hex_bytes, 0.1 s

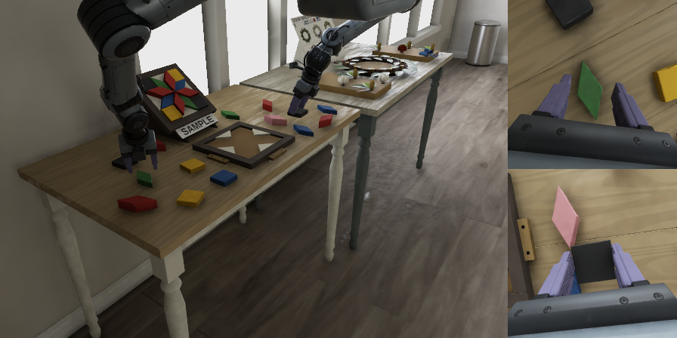R 149 535 1465, -32 92 22, 57 0 82, 56. L -339 551 1047, -11 91 41, 96 0 27, 60. Base. Camera 603, -1 48 88, 100 2 0

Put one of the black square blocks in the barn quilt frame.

7E76B47E77F980281382B8008008008008008005C9800800800
